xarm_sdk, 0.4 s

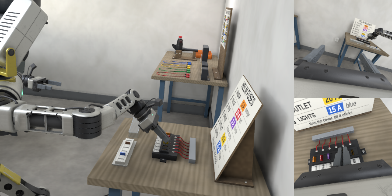R 637 -226 62, 64 -33 -69, -46 -89 0, 4. L 253 411 104, 89 -45 -7, -44 -89 8, 110. Base. Camera 172 -1259 572, 33 90 -30, 95 -32 7
right.set_servo_cartesian([637.1, -226.4, 61.6, 179.9, -46.0, -27.3])
right.set_gripper_position(29)
left.set_servo_cartesian([253.4, 410.8, 104.3, 132.1, -84.0, 21.4])
left.set_gripper_position(850)
base.move(0.0, 0.0, 0.0)

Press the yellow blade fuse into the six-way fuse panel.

right.set_servo_cartesian([637.0, -226.4, 52.0, 179.9, -46.0, -27.3])
right.set_gripper_position(0)
base.move(-0.1, 0.0, 0.0)
